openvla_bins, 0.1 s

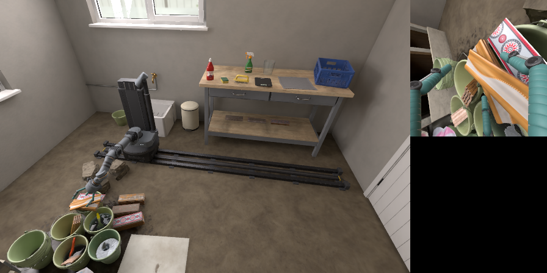R -1042 539 1674, -65 74 15, -10 -28 96, 128. Base. Camera 1704, 0 -79 -61

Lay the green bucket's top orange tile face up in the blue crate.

129 128 128 128 129 129 211 128 128 128
